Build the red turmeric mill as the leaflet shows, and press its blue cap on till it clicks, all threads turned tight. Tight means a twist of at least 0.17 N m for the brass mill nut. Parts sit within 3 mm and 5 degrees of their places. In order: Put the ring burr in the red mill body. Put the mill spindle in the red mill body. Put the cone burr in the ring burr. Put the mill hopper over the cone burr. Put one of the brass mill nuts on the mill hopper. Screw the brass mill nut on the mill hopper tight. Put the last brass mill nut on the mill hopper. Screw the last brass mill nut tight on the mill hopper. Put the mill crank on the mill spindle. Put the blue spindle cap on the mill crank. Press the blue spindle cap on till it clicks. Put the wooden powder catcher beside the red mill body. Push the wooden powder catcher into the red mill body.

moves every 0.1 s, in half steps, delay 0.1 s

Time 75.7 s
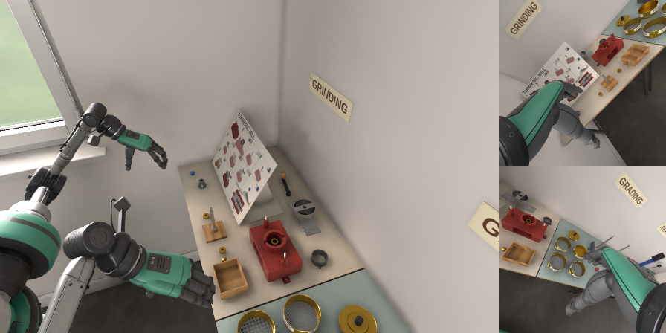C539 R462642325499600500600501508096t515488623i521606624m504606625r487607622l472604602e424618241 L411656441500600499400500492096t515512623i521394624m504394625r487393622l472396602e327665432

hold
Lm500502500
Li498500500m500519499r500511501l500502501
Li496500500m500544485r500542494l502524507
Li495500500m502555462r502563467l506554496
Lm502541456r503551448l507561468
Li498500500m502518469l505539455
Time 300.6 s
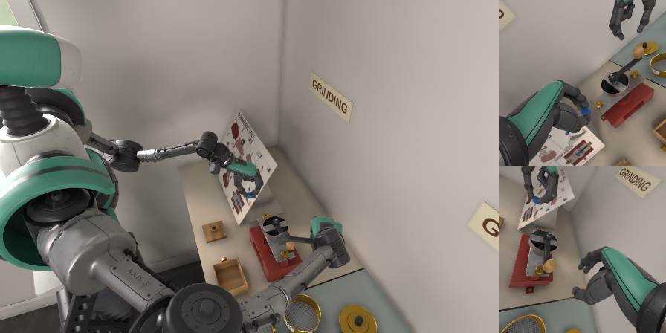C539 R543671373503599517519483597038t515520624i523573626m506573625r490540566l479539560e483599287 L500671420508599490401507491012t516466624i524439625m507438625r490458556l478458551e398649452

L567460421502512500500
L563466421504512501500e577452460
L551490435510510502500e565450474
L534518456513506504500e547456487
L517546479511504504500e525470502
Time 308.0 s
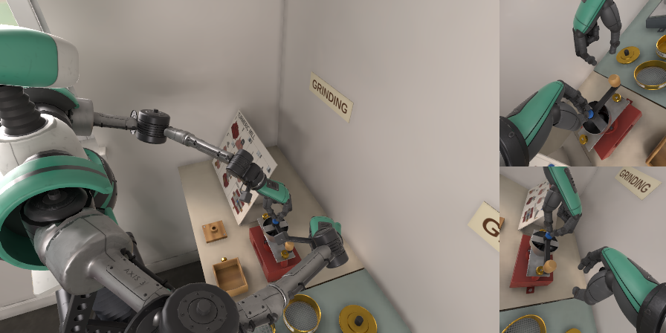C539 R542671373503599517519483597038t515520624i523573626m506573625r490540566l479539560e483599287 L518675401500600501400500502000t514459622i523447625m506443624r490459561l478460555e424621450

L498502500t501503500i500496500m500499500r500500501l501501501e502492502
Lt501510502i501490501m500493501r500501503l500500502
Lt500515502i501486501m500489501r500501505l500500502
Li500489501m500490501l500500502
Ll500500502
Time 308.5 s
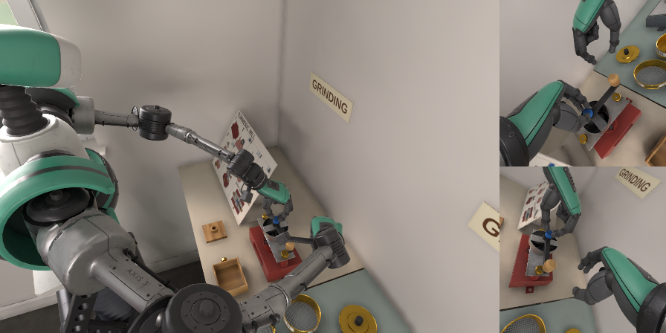C539 R543671372503599517519483597038t515520624i523573626m506573625r490540566l479539560e483598287 L518675401499600501400499502014t515467624i524439625m506437625r490460563l478460557e424619450

Lm500498500r500500501
Li500499500l500500501
L498502500
L498510500l501501501
L500518500
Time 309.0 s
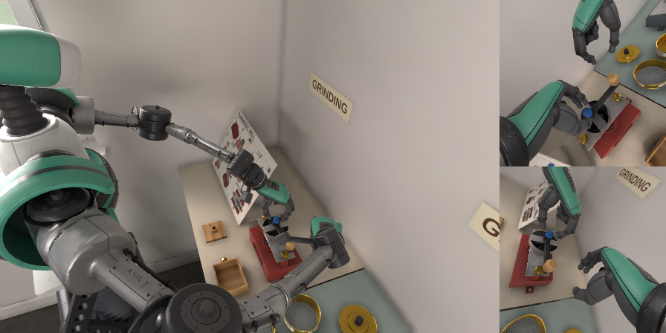C539 R543671373503599517519483597038t515520624i523573626m506573625r490540566l479539560e483598287 L518676402499600501400499502027t515474624i523432626m506432625r490460566l478460559e424620450

L500514500
hold
L500500500
Lt500497500i500503500m500502500
Lt500494500i500506500m500508500
Lm500505500
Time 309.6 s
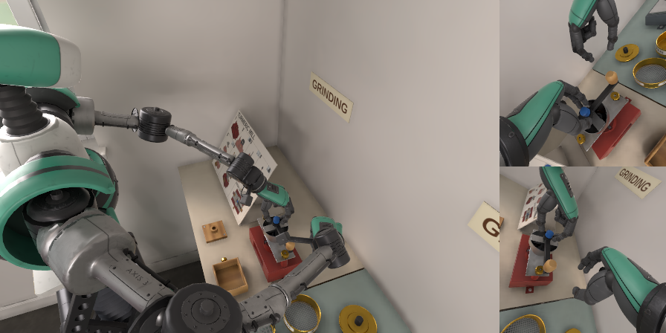C539 R543671373503599517519483597038t515520624i523573626m506573625r490540566l479539560e483598287 L518677401499600501400499502022t515472624i523435626m506435625r490460566l479461560e424620450

Lt500495500i500506500m500505500
Lt500495500i500505500m500504500
Lt501496499i500502499m500502499
Lt501492497i499503498m500503498r500500497l500500498
Lt501488496i499504498m500505497
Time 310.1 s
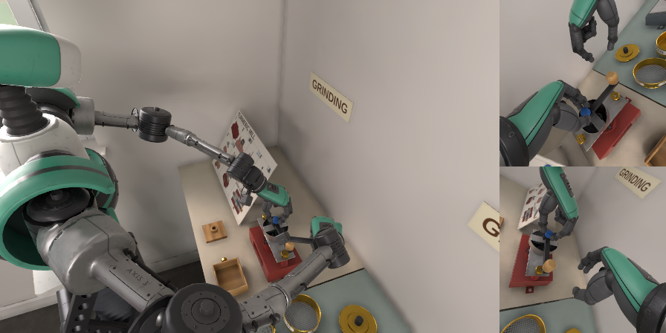C539 R543671373503599517519483597038t515520624i523573626m506573625r490540566l479539560e483598287 L518677401499600501400499502014t515468624i524440625m506438625r490460566l479461559e424620450

Lr500500497l501500497
Lt501488497i499506499m500507498r500500497
L500494500i499506498r500500497l501499498
L500492500t501488496r500500497l500500498
L500492500m499507497r500500497l500500498
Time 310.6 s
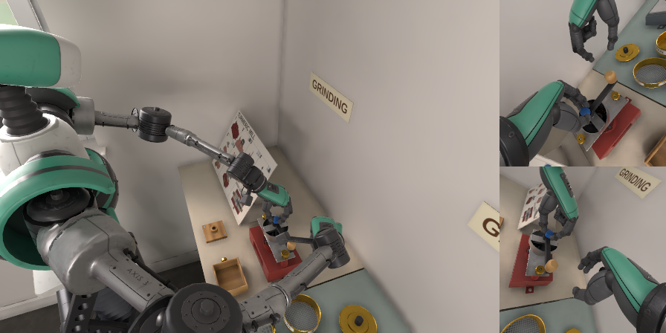C539 R543671373503599517519483597038t515520624i523573626m506573625r490540566l479539560e483598287 L518677401498600501400498502012t515467624i523440625m506439625r490460561l479460555e424620450

L500492500l500500498
Lr500499497l500499498
hold
hold
Lt500488496r499499499l500499498
Re500510500
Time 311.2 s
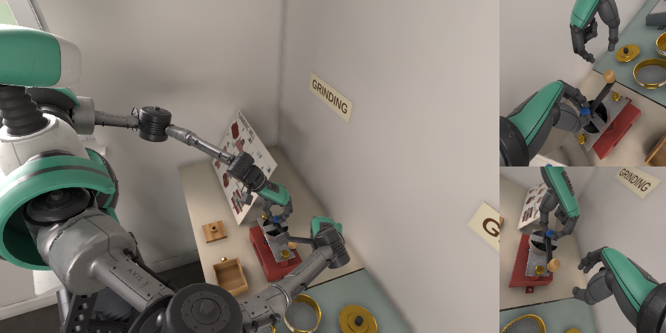C539 R543671373503599517519483597038t515520624i523573626m506573625r490540566l479539560e483598287 L518677401499600501400499502012t515466624i523440625m505439625r491459557l479459553e424620450

Re498518498
R498500500e493524495 Lm500507497r500499499
Re491524493
hold
Re493524497 L498498500
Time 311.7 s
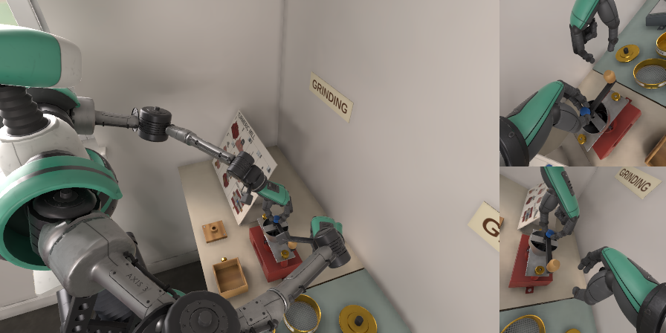C539 R543671373503599517519483597038t515520624i523573626m506573625r490540566l479539560e481603286 L518677401499600501400499502012t515466624i523440625m505439625r490458556l478459551e424620450

Re494528499
Re492532499
Re492526499
Re492526499
Re492528501
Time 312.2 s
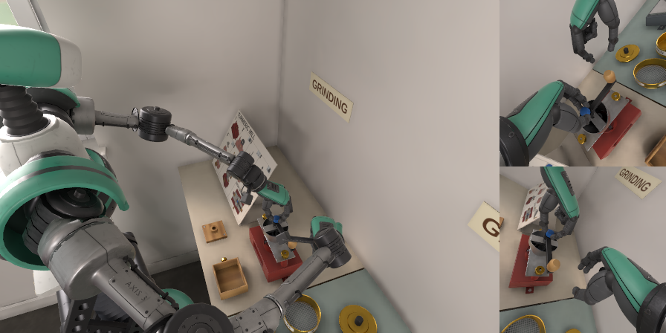C539 R543671373503599517519483597038t515520624i523573626m506573625r490540566l479539560e480609285 L518677401499600501400499502012t515466624i523440625m505439625r490458556l478459551e424620450

Re490532502
Re490536504
R498500502e489538506
Re491530505
R500498500
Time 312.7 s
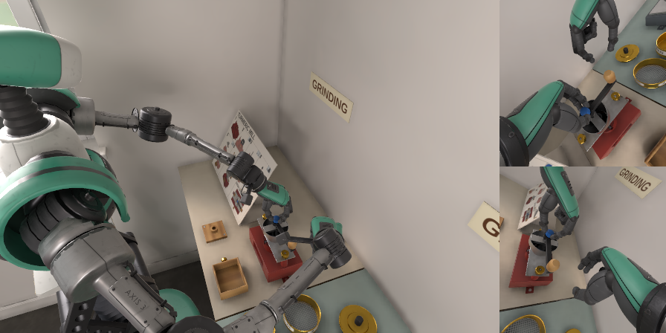C539 R543671373503598517519483597038t515520624i523573626m506573625r490540566l479539560e477619286 L518677401499600501400499502012t515466624i523440625m505439625r490458556l478459551e424620450

hold
hold
Lt499488496m500508496r500499500
hold
L500498500500504500500
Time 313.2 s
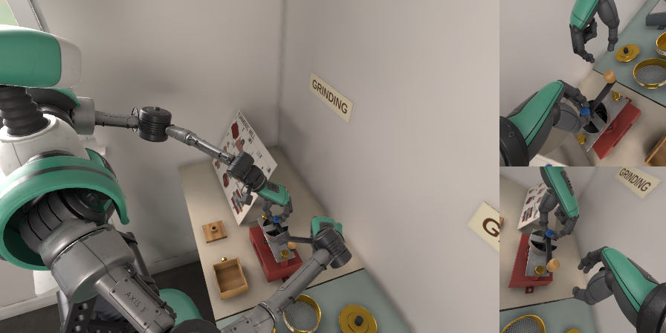C539 R543671373503599517519483597038t515520624i523573626m506573625r490540566l479539560e477619286 L518677401499600501400499502012t515466624i523440625m506439625r490457556l478459551e424620450

L500502502502512500500
L498504502502518498500t500493498i500503499m500505498
L498502502t500499500i500501500m500501500
Lt500501500i500499500m500499500
Lt500501500i500498500m500498500
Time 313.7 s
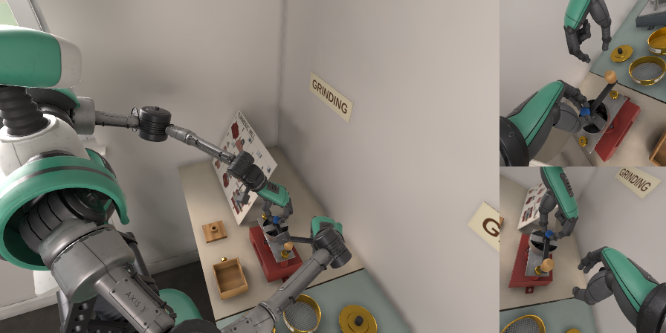C539 R543671373503599517519483597038t515520624i523573626m506573625r490540566l479539560e477619286 L518677402499600502401499511013t514468624i524440625m506438625r490457556l478459551e423621451

Lt500501500i500497500
Lt500502500i500497500m500498500
Lt500506500i500494500m500495500r500501502l500501501
Lr500503504l500501503
Li500496500r500502506l501502506
Lt501502500m501498500r500501504
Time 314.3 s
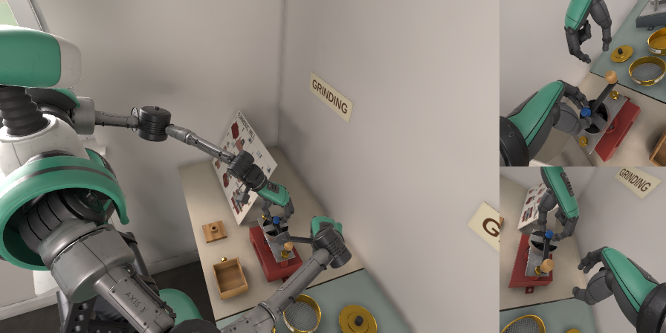C539 R543671373503599517519483597038t515520624i523573626m506573625r490540566l479539560e477619286 L518677402500600502401499511025t514473624i524433625m506433625r490458558l478459552e423620451

hold
Lr500500502l500500502
Ll500500502
Lr500500502
L500492500r500500502l500500502
L500472500r500500502
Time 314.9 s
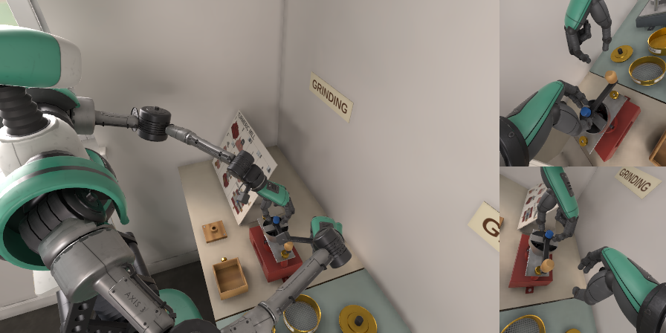C539 R543671373503599517519483597038t515520624i523573626m506573625r490540566l479539560e477619286 L518677402499600502401499511029t515475624i524432625m507431625r490460564l479461558e423620451

L498452500
L498438500
L494438499500504502500t500505500i500495500m500496500e504470514
L481448495498514502500t500510500i500490500m500491500e497476523
L462474492496526501500e483492535
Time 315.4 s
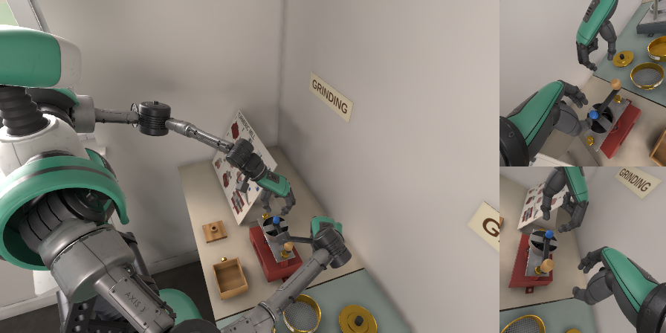C539 R543671373503599517519483597038t515520624i523573626m506573625r490540566l479539560e477619286 L518666402499600501401499512030t515476624i524431625m507430625r490460566l478461560e424616453

L442510489496536499500
L429536487495542497500t500502500
L427550487497542496500
L431554488495540495500
L429564487495544495500
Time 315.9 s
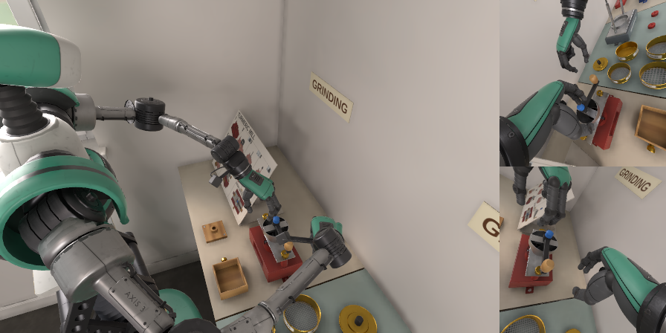C539 R543671373503599517519483597038t515520624i523573626m506573625r490540566l479539560e477619287 L504669399501600499409501540048t515485624i524422625m507422625r490460566l478461560e416619463

L425574487493550493500
L427578487493554493500
L436578490493554493500
L444574488493552493500
L448576490491550493500
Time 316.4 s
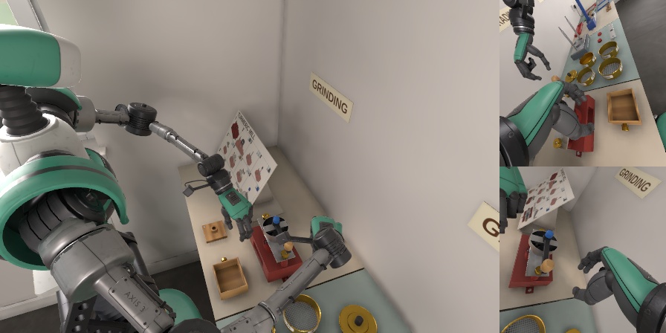C539 R543671373503599517519483597038t515520624i523573626m506573625r490540566l479539560e477619286 L486687395505600492434509575048t515485624i524422625m507422625r490460566l478461560e405628470

R500500500 L450584490491550491500
L456588491493542493500
L473578494497526494500e492536475
L490556498500512498500
L498530500
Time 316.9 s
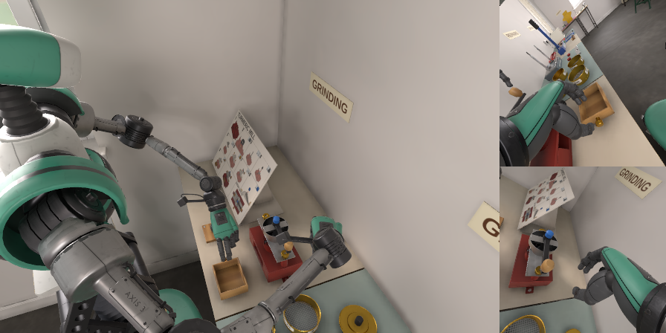C539 R543671373503599517519483597038t515520624i523573626m506573625r490540566l479539560e477619286 L474709392506599484467517593048t515485624i524422625m507422625r490460566l478461560e400639465

L500508500
hold
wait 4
L500498502
hold
hold
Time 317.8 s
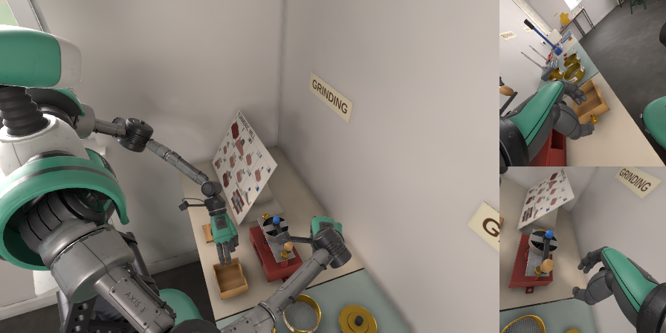C539 R543671373503599517519483597038t515520624i523573626m506573625r490540566l479539560e477619286 L474711392506599484468517593048t515485624i524422625m507422625r490460566l478461560e400639464

L500500500
hold
L500504500
L500514500
L500526500
L498530500
L498530500t500499500m500501500
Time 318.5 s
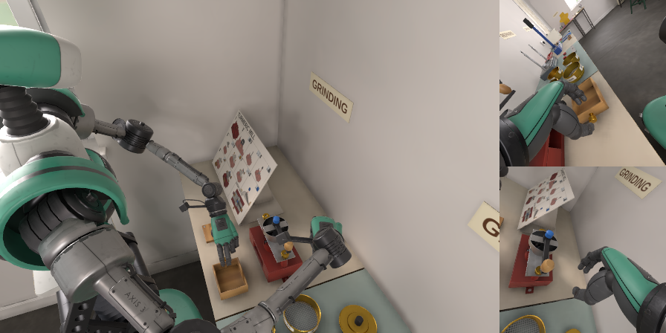C539 R543671373503599517519483597038t515520624i523573626m506573625r490540566l479539560e477619286 L474715393505599484468517593048t515485624i524422625m507422625r490460566l478461560e400641462

L500530500t500494499i500502500m500503499l500500499
L500524500t500498500i500501500m500501500l501500500
L498514500498500500500t500496500i500502500m500502500
L500504500t501490499i500505500m500505499r500500498l500500498
Lt500501500i500499500m500501500r500500501l499500500
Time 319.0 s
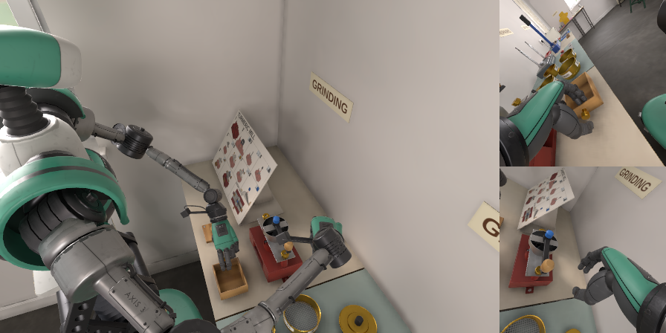C539 R543671373503599517519483597038t515520624i523573626m506573625r490540566l479539560e477619286 L474720392505598483468517593043t515482624i524423625m507424625r490460566l479461560e399643460

Lt500495500i500503500m500503500r499500500l500500499
Lt499502501i500500501m500500501r500500501l500500501
Lt500495500i500507500m500506500l501500501
Li500511500m500510500
Lt500496500i500506500m500505500
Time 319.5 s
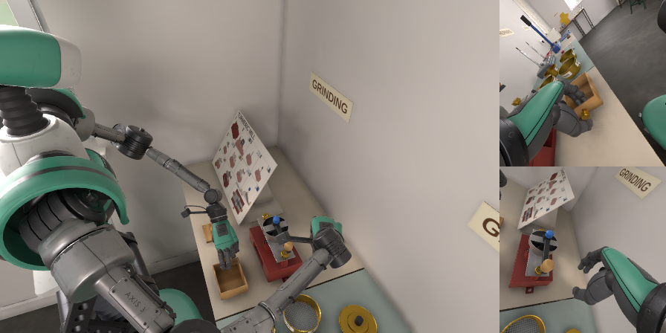C539 R543671373503599517519483597038t515520624i523573626m506573625r490540566l479539560e477619286 L474720392505598483468518593034t515477624i524427626m507428625r490460566l479461559e399644459

Lt500497500i500505500m500505500
Lt500497500i500504500m500499500
Lt500499500i500502500m500502500
Lt501490497i499505498m499505498r500500498l500500498
Lt501481494i498509497m499509496r500500497
L500494500t502478493i498510497m499510496l501500497
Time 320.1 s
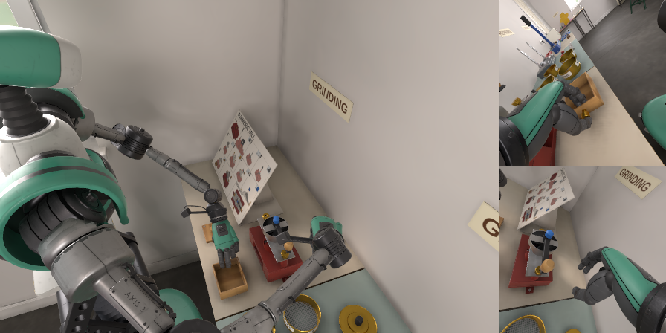C539 R543671373503599517519483597038t515520624i523573626m506573625r490540566l479539560e477619286 L474720392505598483468518593022t515472624i524436625m506435625r490460565l479461559e399644459

L500484500r500500497
L500474500i499512496m500511496r500500497l501499497
L498470500
L498472500r500500497l500500498
Ll500500498
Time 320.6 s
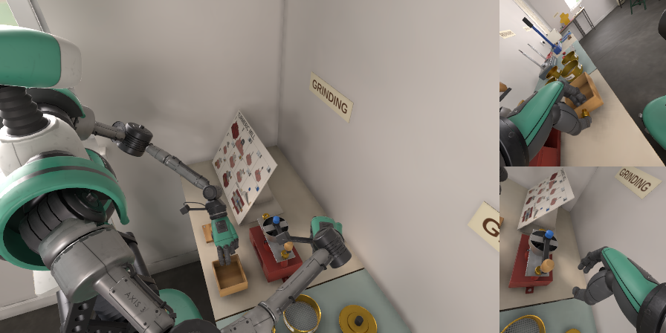C539 R543671373503599517519483597038t515520624i523573626m506573625r490540566l479539560e477619286 L474715392505598483468518593020t515471624i524436625m506436625r491460560l479460554e399642462

L500494500i498510497m499510496r500499497l500500498
hold
Lt501480494l500499498
Lt501481494m500509496r499499498
L491492493502486502500e497486519
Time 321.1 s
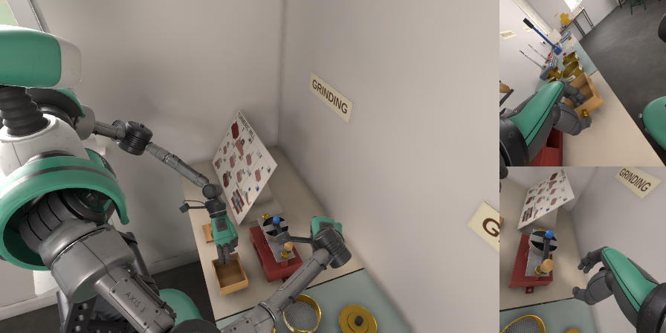C539 R543671373503599517519483597038t515520624i523573626m506573625r490540566l479539560e477619286 L474714392505598483468518593020t515471624i523436625m506436625r491459557l479460552e399641462

L477482485507468503500e491474534
L473480482507454507500i499510497r500498499l500499500e487474536
L477480481507448509500e483494519
L486488486505446509500
L494490489505444507500
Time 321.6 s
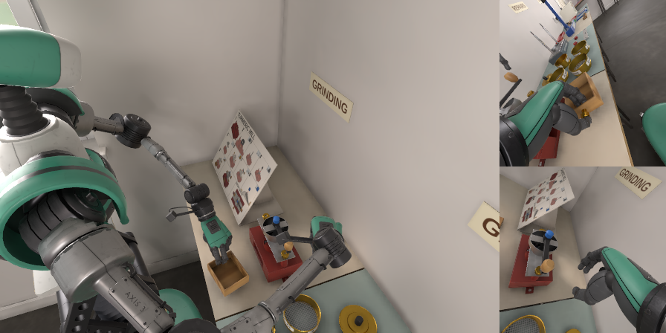C539 R543671373503599517519483597038t515520624i523573626m506573625r490540566l479539560e477619287 L469710389504600492436509576020t515471624i523436625m506436625r490457556l478458551e395639468

L497494492503442508500
L499494496503440508500
L499496496503440508500
L499496496505442505500
L499498496505442505500e482538450
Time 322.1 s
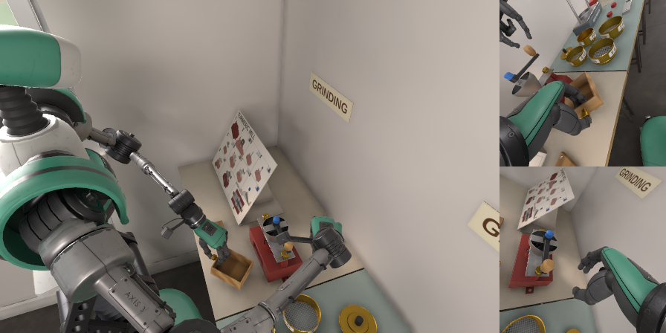C539 R543671373503599517519483597038t515520624i523573626m506573625r490540566l479539560e477619286 L469709387501600495408503540020t515471624i523436625m506436625r490457556l478458551e387649461

L501500496503442508500
L501500494503442508500
L501502492503442506500
L502502490505442505500
L504506487505444503500e514518431
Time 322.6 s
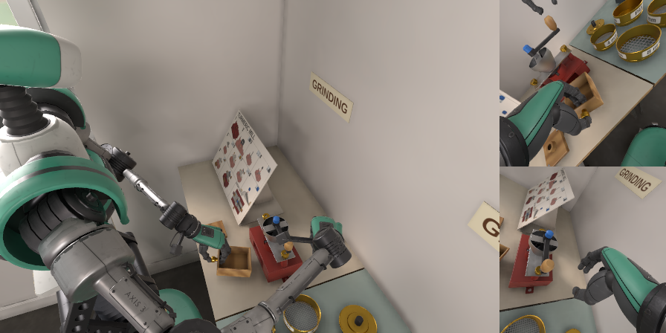C539 R543671373503599517519483597038t515520624i523573626m506573625r490540566l479539560e477619286 L469709386498600498400498491020t515471624i523436625m506436625r490457556l478458551e384658447

L512508488503450504500e519510438
L517512493502460502500
L516508498502476502500
hold
hold
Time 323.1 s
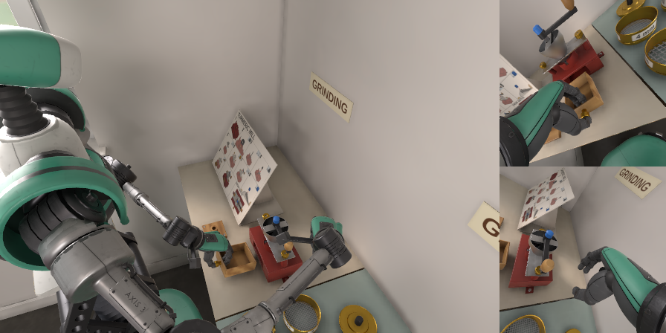C539 R543671373503599517519483597038t515520624i523573626m506573625r490540566l479539560e477619286 L472711384496600499409497458020t515471624i523436625m506436625r490457556l478458551e388661433

hold
L512502500502500500500
L526504500502500502500
L531502503502500502500
L525500506
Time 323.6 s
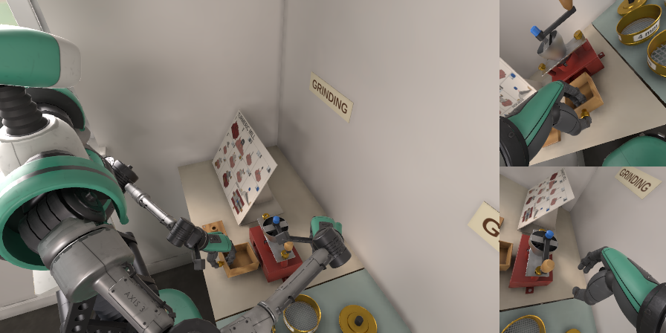C539 R543671373503599517519483597038t515520624i523573626m506573625r490540566l479539560e477619287 L475712384495600501409496458020t515471624i523436625m506436625r490457556l478458551e391660431

L516494502e518492501
L509492495e519492505
L505492493501502496500
L506496497503502493500
L504502501503504491500
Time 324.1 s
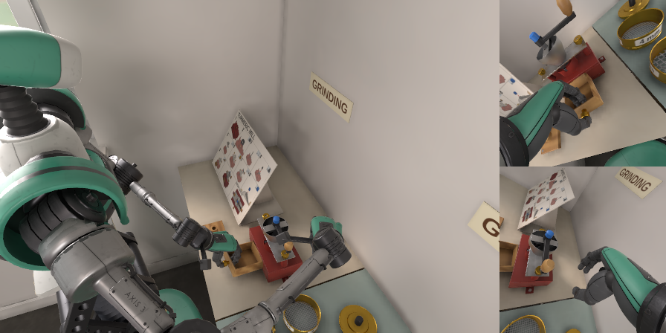C539 R543671373503599517519483597038t515520624i523573626m506573625r490540566l479539560e477619286 L478711384497600502409499459020t515471624i523436625m506436625r490457556l478458551e394658432

L505508505504506489500
L503512508506508487500
L504514510506508487500
L504514512504508487500
L504514512504506487500
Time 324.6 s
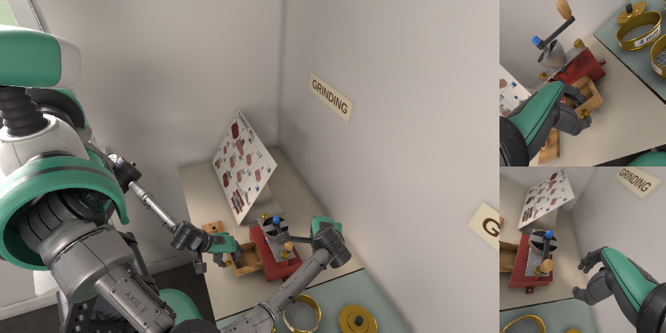C539 R543671373503599517519483597038t515520624i523573626m506573625r490540566l479539560e477619286 L480714386507600506407509464020t515471624i523436625m506436625r490457556l478458551e392659434

L506516513504506487500
L506516511504506487500
hold
L500502502501502496500
hold
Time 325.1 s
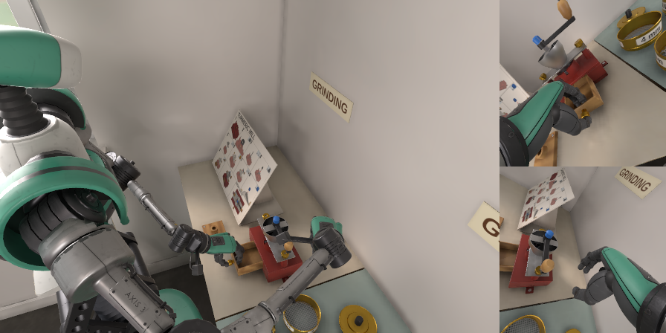C539 R543671373503599517519483597038t515520624i523573626m506573625r490540566l479539560e477619286 L481717389515598508407517468020t515471624i523436625m506436625r490457556l478458551e391659437

hold
L511498504
L524498508
L532498511
L532498511
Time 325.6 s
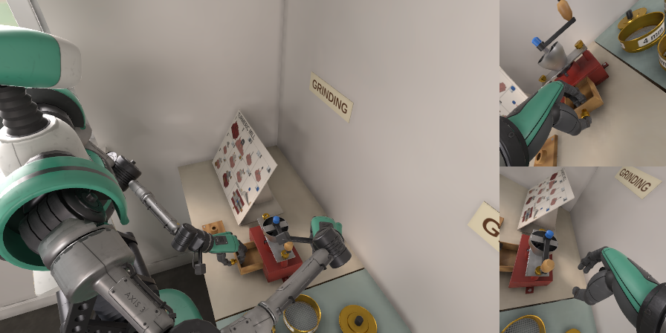C539 R543671373503599517519483597038t515520624i523573626m506573625r490540566l479539560e477619286 L484717390516598508407518469020t515471624i523436625m506436625r490457556l478458551e392659436

L532498511
L530498510500500500500e522488499
L519498507
Lt501486496i499507498m500506498
Lt500495499i500503499m500502499
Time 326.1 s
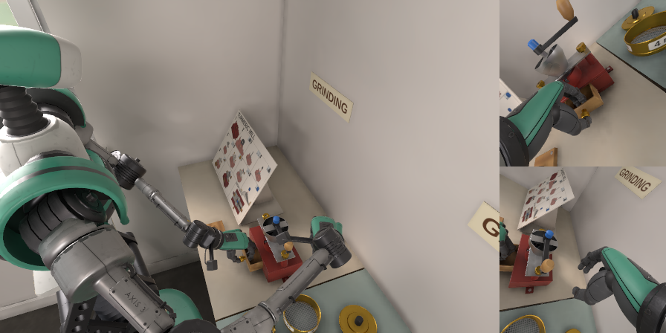C539 R543671373503599517519483597038t515520624i523573626m506573625r490540566l479539560e477619286 L491717392515598508407517468020t515471624i523436625m506436625r490457556l478458551e397656435

Lt500501500i500499500m500499500
Lt500501500i500499500m500499500
Lt500502500i500498500m500498500
Lt500502500i500498500m500498500
Lt500504500i500495500m500496500r500501501l500501501
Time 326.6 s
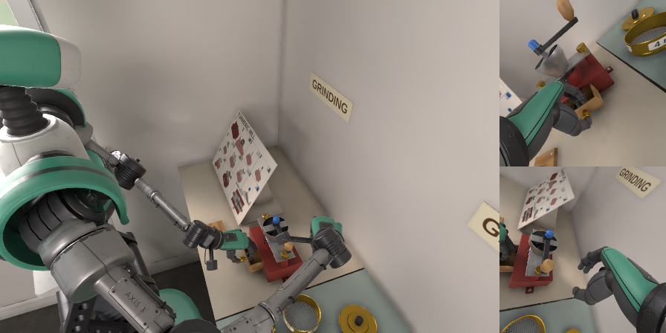C539 R543671373503599517519483597038t515520624i523573626m506573625r490540566l479539560e477619286 L491717392516598508407517468025t515474624i523434625m507434625r490457556l478458551e397656435

Lt500503500m500496500r500501502l500500503
Lr500502506l500501504
Lr500501504l501503504
Lr500502506l501502505
Lr500501505
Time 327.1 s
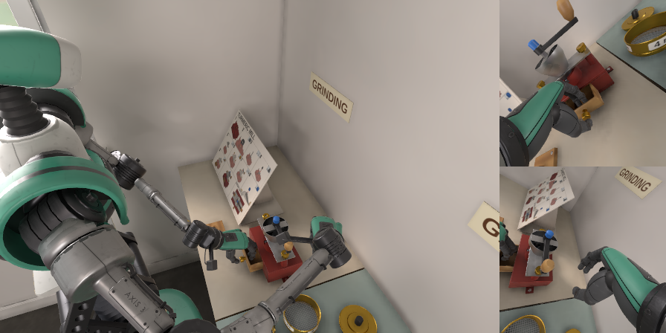C539 R543671373503599517519483597038t515520624i523573626m506573625r490540566l479539560e477619286 L491717392516598508407517468033t515477624i523429625m507429625r490459562l479461556e397656435

hold
Ll500500502
Lr500500501l500500501
hold
L500488500
L498468500
L498452500502502500500
